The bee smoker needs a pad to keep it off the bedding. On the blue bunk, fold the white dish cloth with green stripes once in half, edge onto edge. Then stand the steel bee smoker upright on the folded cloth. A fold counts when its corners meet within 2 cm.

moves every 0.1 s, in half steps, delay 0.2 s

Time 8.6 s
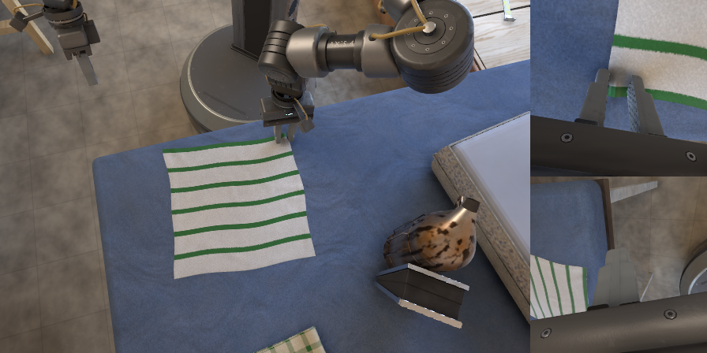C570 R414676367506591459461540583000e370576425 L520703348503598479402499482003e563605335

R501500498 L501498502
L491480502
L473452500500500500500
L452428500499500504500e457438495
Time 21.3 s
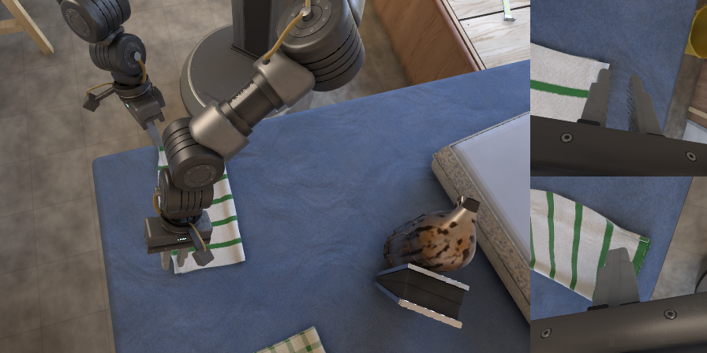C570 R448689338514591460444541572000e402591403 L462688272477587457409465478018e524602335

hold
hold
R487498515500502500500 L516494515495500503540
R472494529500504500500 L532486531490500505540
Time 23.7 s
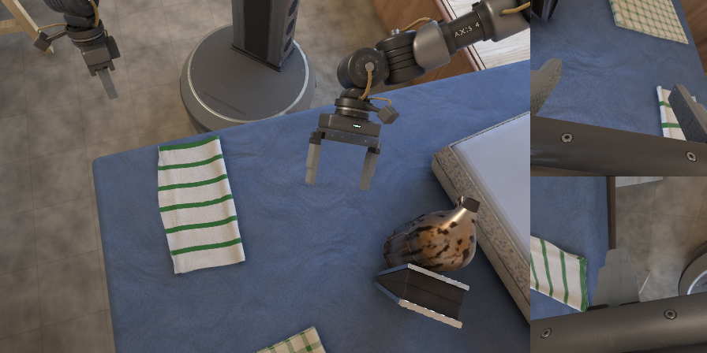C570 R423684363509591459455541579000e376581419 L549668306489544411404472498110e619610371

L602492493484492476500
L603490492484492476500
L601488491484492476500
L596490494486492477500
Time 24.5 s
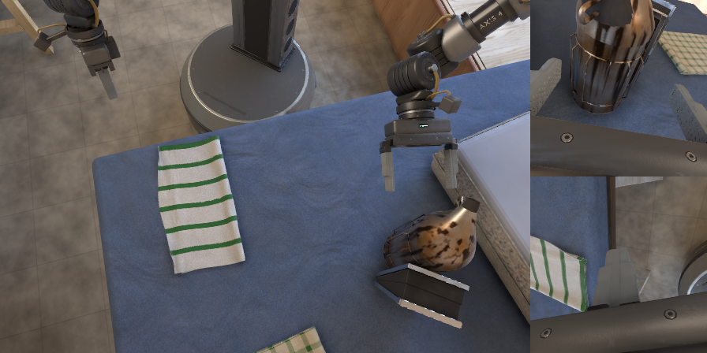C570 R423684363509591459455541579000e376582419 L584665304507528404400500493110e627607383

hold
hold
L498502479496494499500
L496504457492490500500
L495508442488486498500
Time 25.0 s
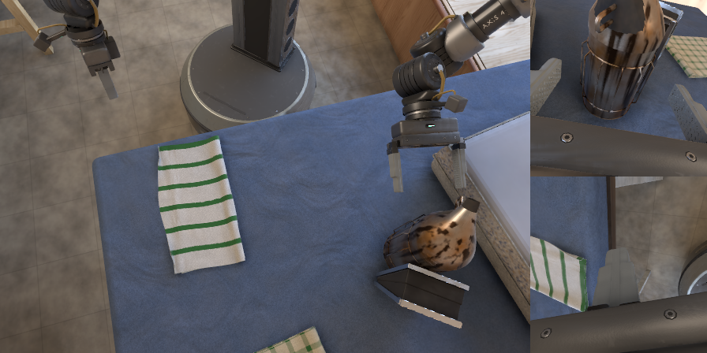C570 R423684363509591459455541579000e376581418 L585665304508527404400500492110e627607382

L496508438488486498500
L499506448492490500500
L503502455494492500500
L505502462
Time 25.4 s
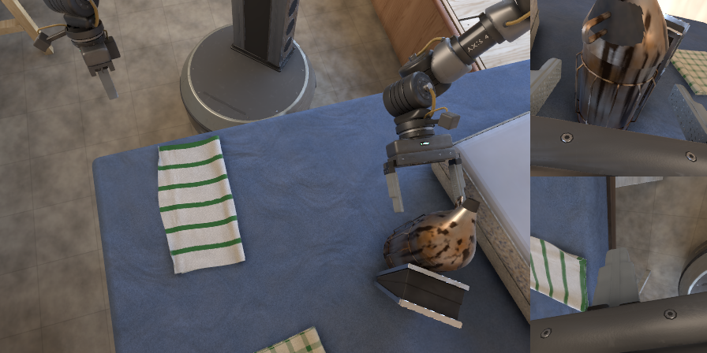C570 R423684363509591459455540579000e376581418 L584667291516520403401500483110e620613371

L505502462496496499500
L507502462
L505502462498496499500
L507502464
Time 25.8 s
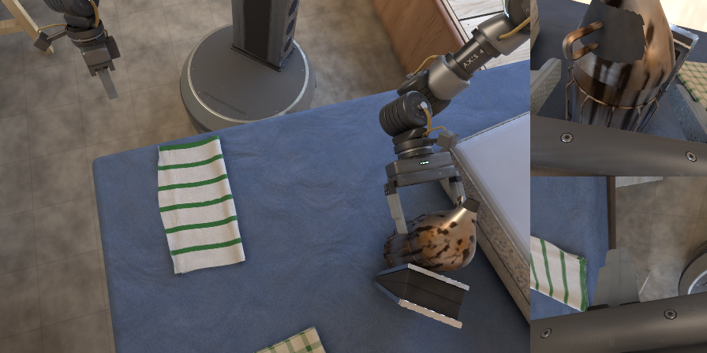C570 R423684363509591459455541579000e376581419 L585667283519517403402500480110e617614369

L505502470498498499500
L504500480
hold
hold
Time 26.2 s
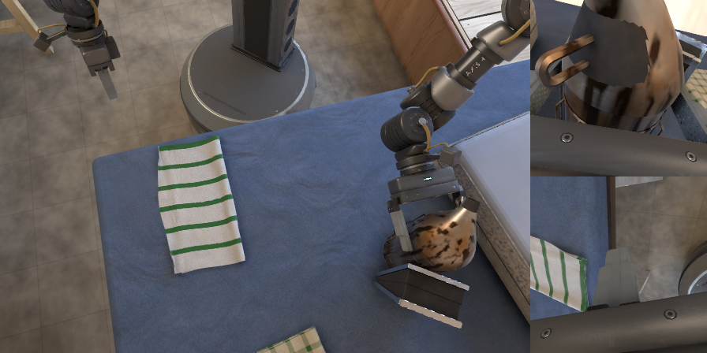C570 R423684363509591459455541579000e376582419 L586668277521516404402500479110e616614367

hold
hold
L500500500500500500460
L500500500500500500460
L500500500500500500460
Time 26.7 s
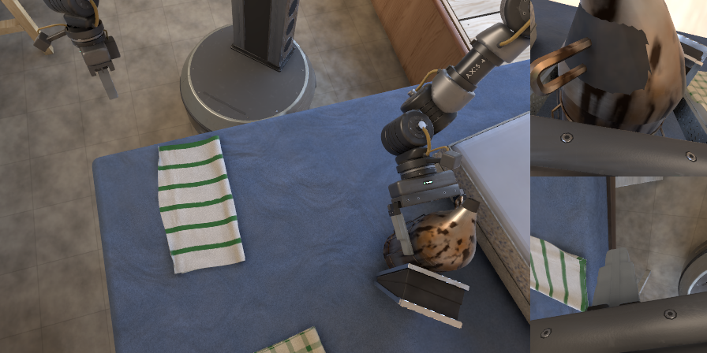C570 R423684363509591459455541579000e376582418 L586668277521516404402500479110e616614367

L500500500500500500460
L500496500500500500490
L499476502500500500490
L499454502500500500490
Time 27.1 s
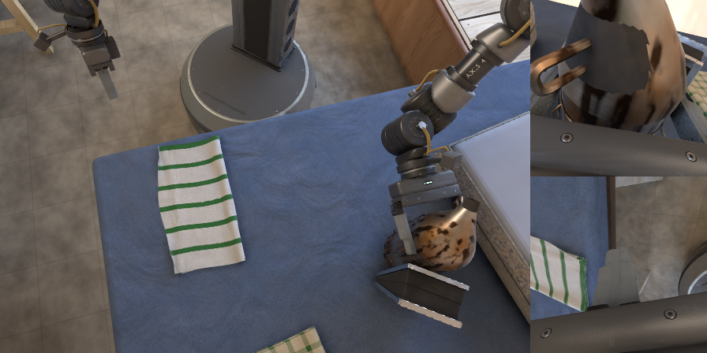C570 R423684363509591459455541579000e376582418 L586668277521516404402500479099e616614367

L491430502
L477428506
L452438508495512503500
L431458508496522501500
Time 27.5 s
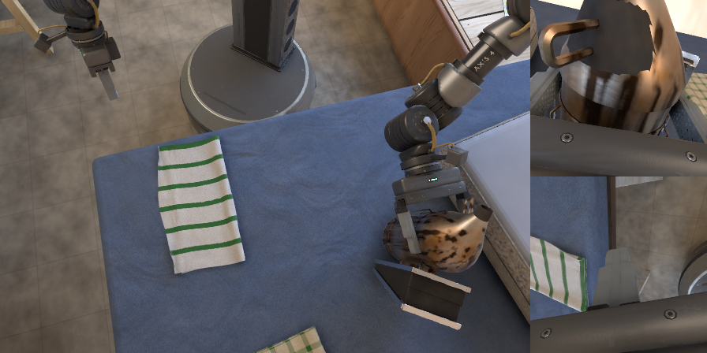C570 R423684363509591459455540579000e376581418 L585658278521518404402501479099e620610371

L403478510496530501500
L385488513498532501500
L373490518498532501500
L373490520498532501500
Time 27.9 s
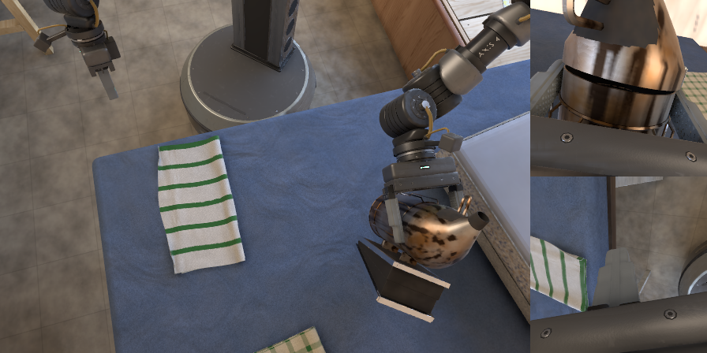C570 R423684363509591459455540579000e376581419 L568653280504517402400501496098e619610370

L373488520498534501500
L375490519497534503500
L375490520498534501500
L375492525498532501500
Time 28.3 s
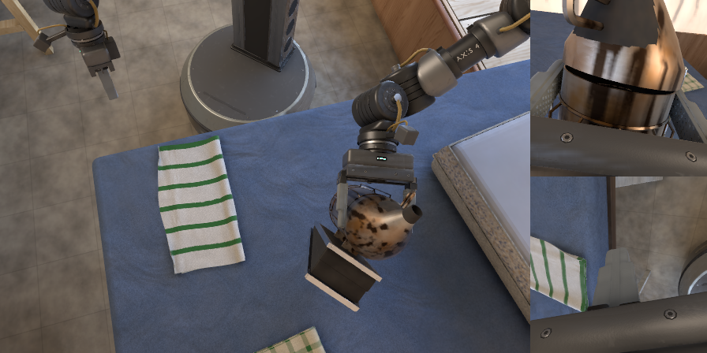C570 R423684363509591459455540579000e376581418 L543653283482517403402500518098e614613364

L375492527498530501500
L377496527499526504500
L379496526499524502500e438518450
L379498526499522502500
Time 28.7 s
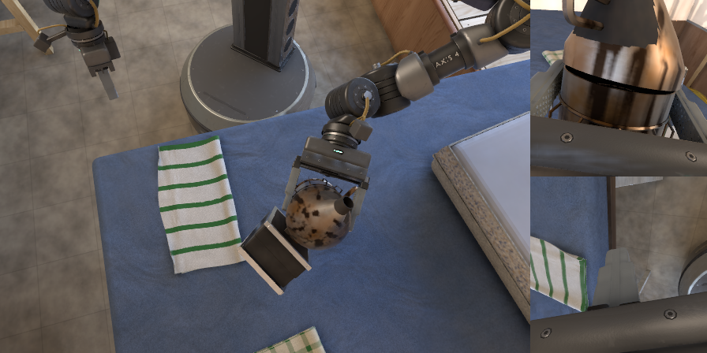C570 R423684363509591459455540579000e376581419 L518652288463517409407500538098e605617357

L379498528498522501500
L380500530498522501500
L382500531499524502500
L380498530499524502500e426510463
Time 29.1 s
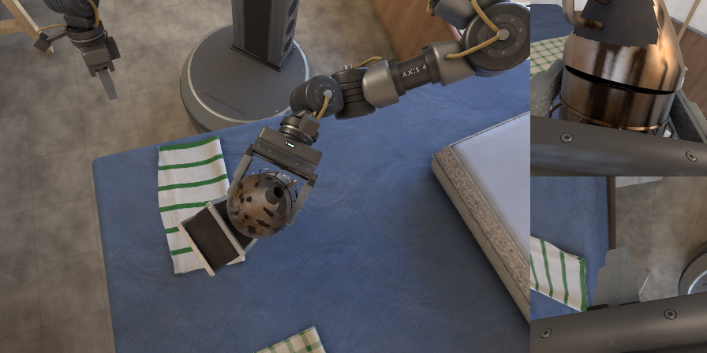C570 R423684363509591459455540579000e376581419 L495653293450517415414501551098e592620348

L384496530499522504500e426510467
L393498528499520502500e429512472
L416498522499516502500e442506478
L440496517499512502500
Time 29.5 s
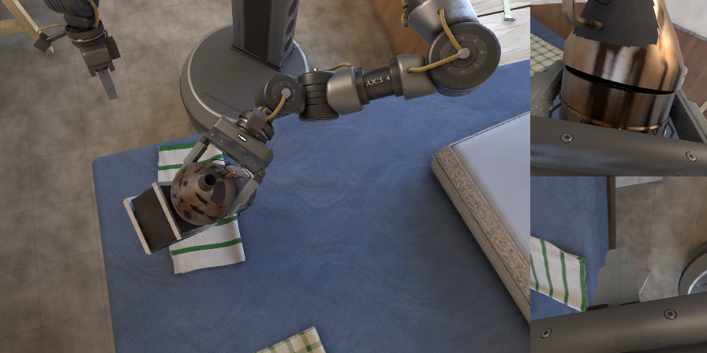C570 R423684363509591459455540579000e376581418 L474654298439517423422501562098e578622342

L470496510
hold
hold
L501494502499500504500
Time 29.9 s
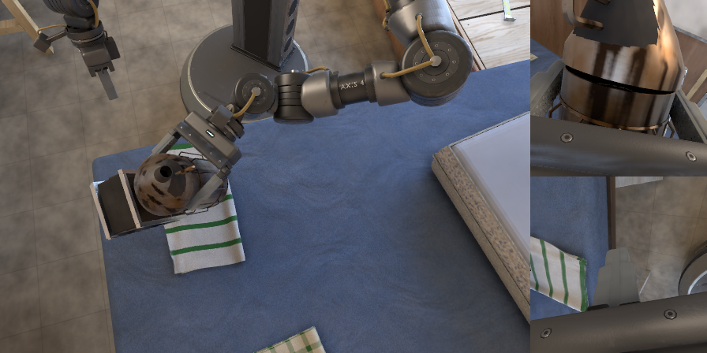C570 R423684363509591459455540579000e376582419 L464654300434517427426501568098e572622339

hold
hold
L500494500499500504500
hold
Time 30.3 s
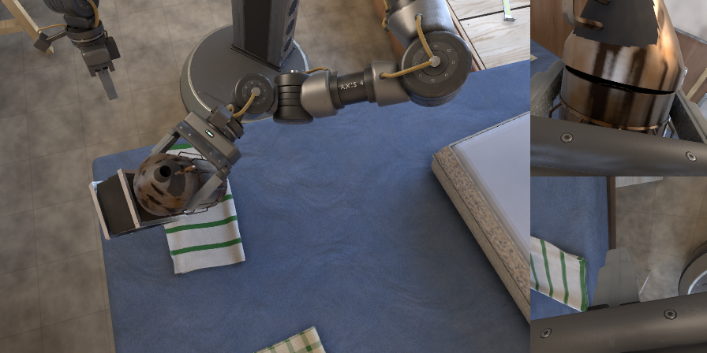C570 R423684363509591459455540579000e376582419 L464654300433517427426500568098e572623340

hold
L488500492499496504500
L478504483499494504500
L476512482499494502500
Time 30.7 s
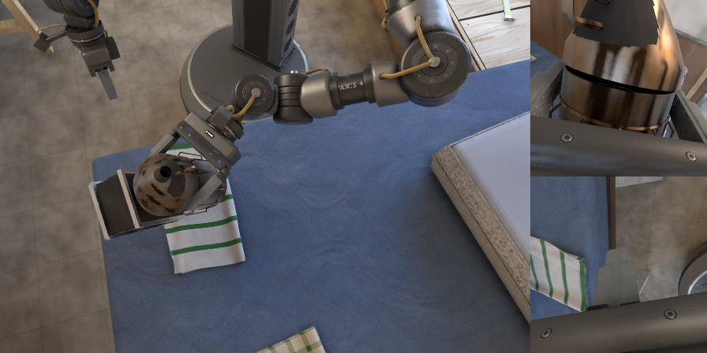C570 R423684363509591459455540579000e376582419 L464654300433516427426500567098e571623339

L486518492
L501520504
L510516514
L519512520
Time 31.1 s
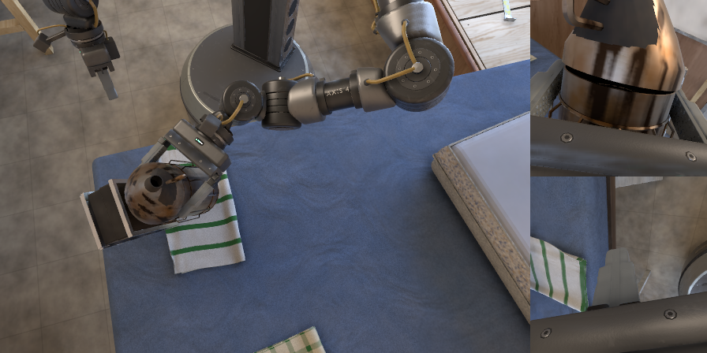C570 R423684363509591459455540579000e376582419 L460658297436516425424500565098e567626339

L521508527
L522506530
L524512530499500502500
L524516530e512512508
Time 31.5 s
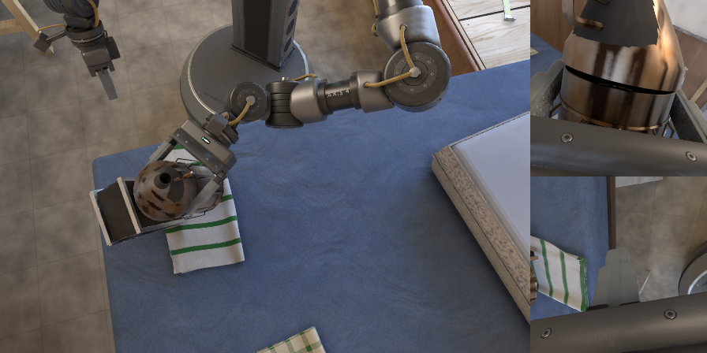C570 R423684363509591459455540579000e376582419 L463660301436515425424500565098e569630340

R500500500 L525518528
L522518523
L519518520
L518516518
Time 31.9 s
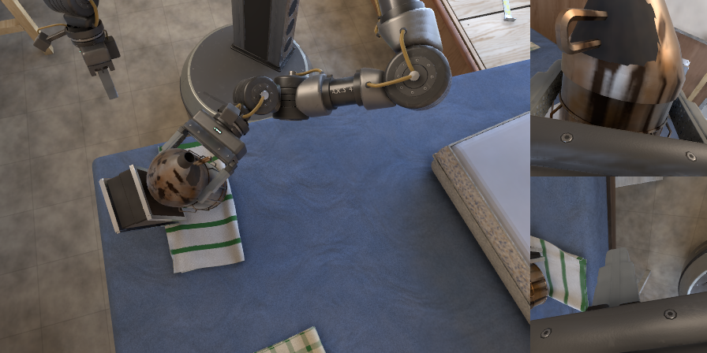C570 R423684363509591459455541579000e376582418 L468663308435514425424499565098e572633342

L515516513
L510510507
hold
hold
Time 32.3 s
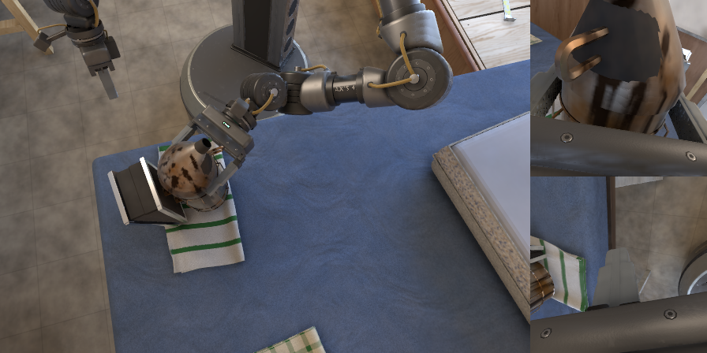C570 R423684363509591459455541579000e376582418 L471665310435513425424499565098e573635344

hold
L505506504
L510506509
L513506512
L511504512
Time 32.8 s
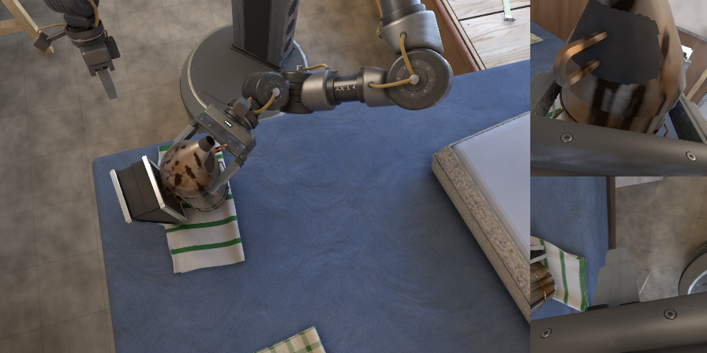C570 R423684363509591459455541579000e376582418 L472666312435514425424500565098e574636344

L508502509
hold
hold
hold
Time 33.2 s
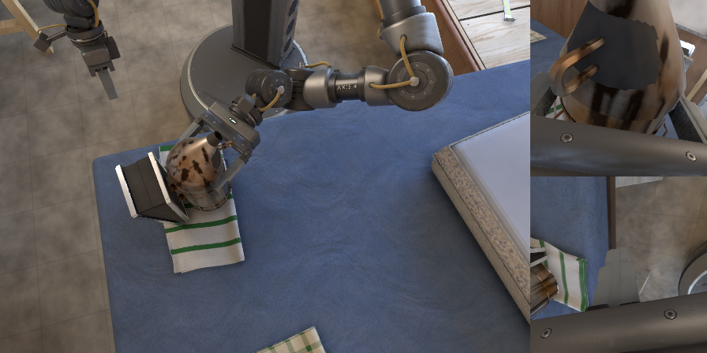C570 R423684363509591459455541579000e376582418 L473666313436514425424500565097e574638345

L499502502503500497513
hold
hold
hold
L503500503
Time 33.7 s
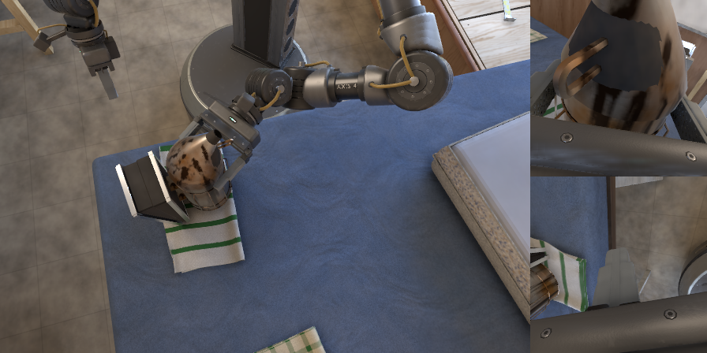C570 R423684363509591459455541579000e376582418 L473666313436515425424501565110e574637345

L514500515
L528500532
L540498546
L549496552500502500500
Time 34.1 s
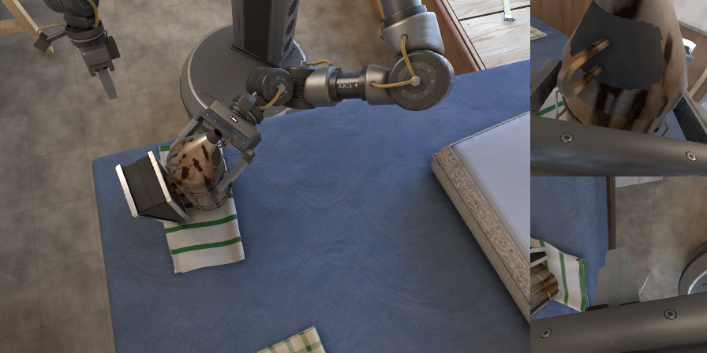C570 R423684363509591459455541579000e376582418 L475667315436516425424500565110e577638346

L560492550499506504500e566510537
L566488543496514505500
L577482536493520508500
L579478530491524508500
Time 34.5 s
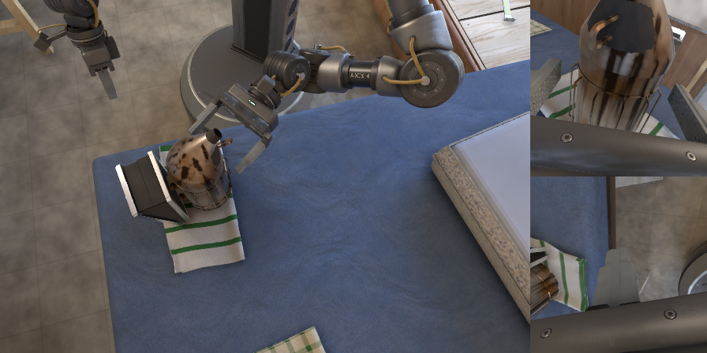C570 R423684363509591459455541579000e376582419 L485665325434515427426500567110e589640353

L566482522493520508500
L549486517494516505500
L526494510
L510498503
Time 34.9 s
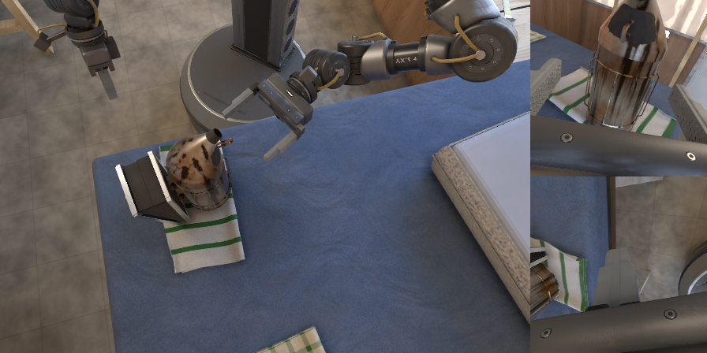C570 R423684363509591459455541579000e376582419 L499662330424508436435500576110e606628361

hold
hold
hold
hold
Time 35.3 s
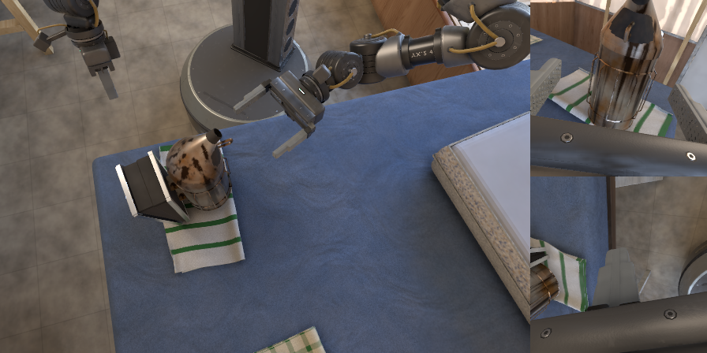C570 R423684363509591459455541579000e376582418 L502661331422507437437500578110e608627362

hold
hold
hold
hold
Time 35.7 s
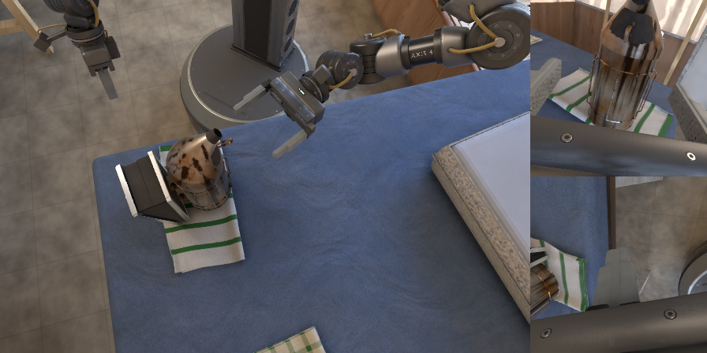C570 R423684363509591459455541579000e376582418 L502661331422507437437500578110e608627362

hold
hold
hold
hold
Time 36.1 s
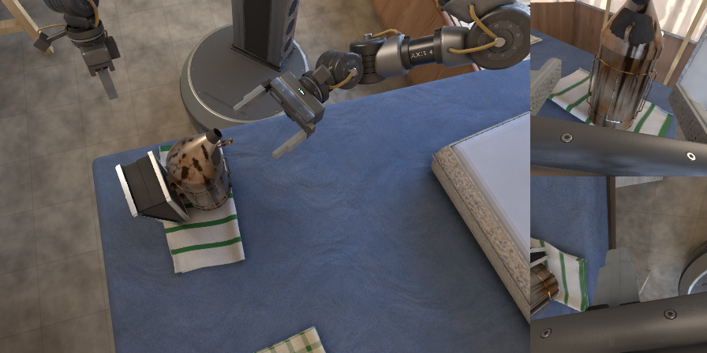C570 R423684363509591459455541579000e376582418 L502661331422507437437500578110e608627362

done
